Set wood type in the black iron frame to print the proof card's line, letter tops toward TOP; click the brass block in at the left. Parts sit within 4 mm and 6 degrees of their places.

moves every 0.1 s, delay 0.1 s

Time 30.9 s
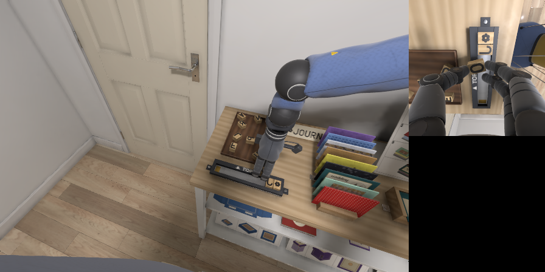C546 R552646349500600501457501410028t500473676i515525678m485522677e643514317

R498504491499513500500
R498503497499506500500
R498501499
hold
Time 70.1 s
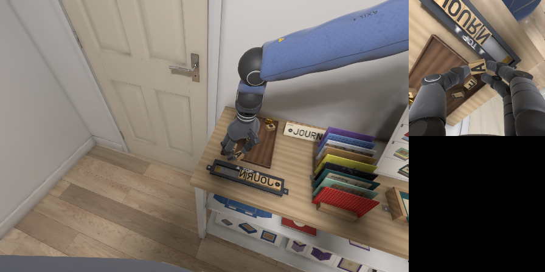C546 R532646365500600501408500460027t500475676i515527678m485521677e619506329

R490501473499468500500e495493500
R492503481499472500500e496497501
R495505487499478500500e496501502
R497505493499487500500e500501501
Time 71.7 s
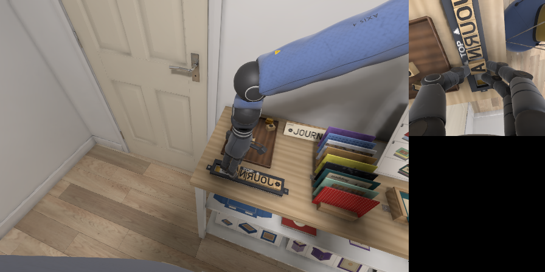C546 R529649353500600500442500418027t500475676i515527678m485521677e616502330

R499507500
R499506500
R499504499
R502502498
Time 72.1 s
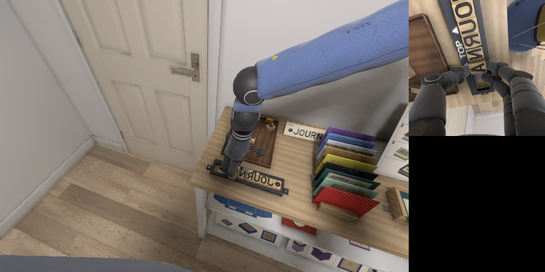C546 R529653353500600500442500418027t500475676i515527678m485521677e616505331

R504501498
R503500498
hold
hold
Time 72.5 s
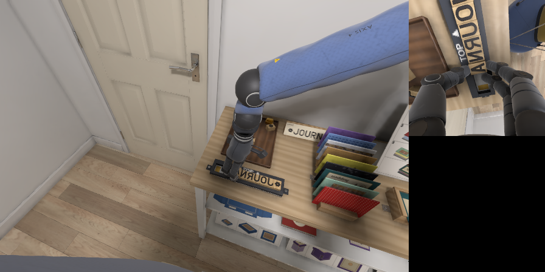C546 R530654353500600500442500418027t500475676i515527678m485521677e617506331

hold
R499500500t500502499i500497499
Rt500501500i500499500
R500499499t500498500i500501500m500502500
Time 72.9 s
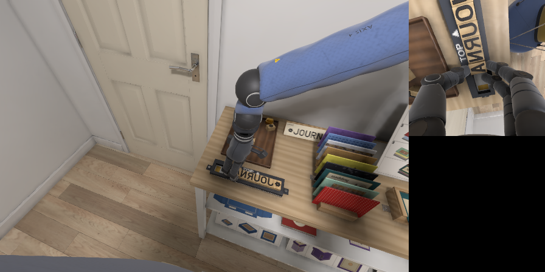C546 R530654353500600500442500418027t500475676i515527678m485521677e617506331

R499498499t500497500i500503500m500503500
R499497499t500496500i500504500m500505500
R499496500500499500500t500492500i500508500m500510501
R499494500t500491500i500506500m500512501
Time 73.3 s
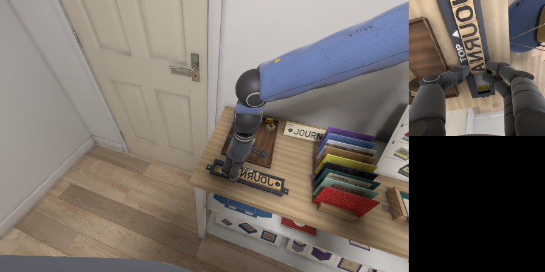C546 R530653353500600500442500418032t500472676i515530678m485523677e617506331

R499491501500498500500
R500486504500493500500
R500484507500486499500m500503500e496485496
R501488512500478499500e494485497
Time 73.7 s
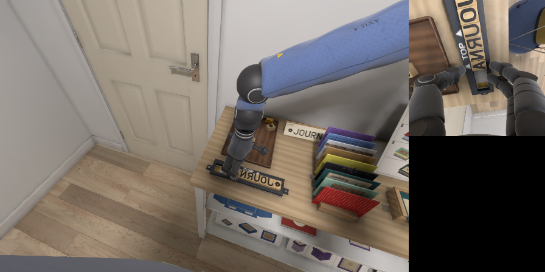C546 R531650354500600500447500415049t500463676i515536678m485534678e618503329

R502493516500472500500e494489498
R503497519500468500500e495491499
R503499520500466500500e492493501
R503499520500464500500e491493501
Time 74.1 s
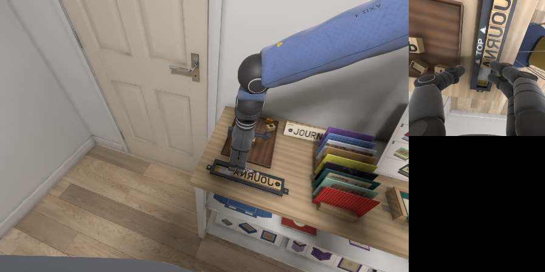C546 R532647360500600500484500401050t500463676i515536678m485536678e614497328

R502499520501464500500e490493501
R503499520501465500500e489491501
R503498519500465500500
R503498520500464500500
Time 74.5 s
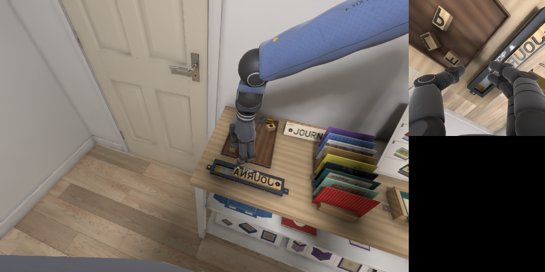C546 R533647369500600500537500407050t500463676i515536678m485536678e609493329

R503499520501464500500
R503499520501465500500e486493502
R503499520501465500500e487493502
R503499520500465500500e498506504
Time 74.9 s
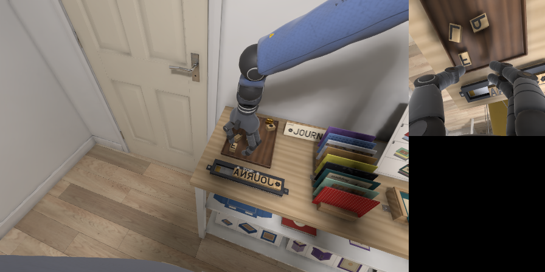C546 R535647378500600500580500439050t500463676i515536678m485536678e603489329

R503499520500464500500e501512506
R504500520500465500500e504513505
R503498520501465500500e498507505
R502499519501465500500e497508505
